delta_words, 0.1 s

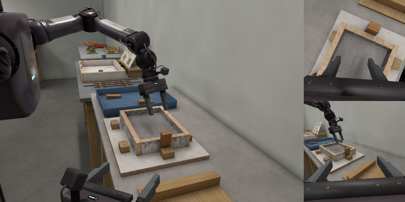R -40 310 364, 43 7 90, 90 -11 -42, 110. L 37 363 816, 26 92 -29, -78 3 -62, 66. Base. Camera 490, 1 37 93, 100 -2 0

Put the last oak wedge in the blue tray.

R tipaway 0 L right 12 up 1 near 50 tipaway 1 cw 9 tipleft 1
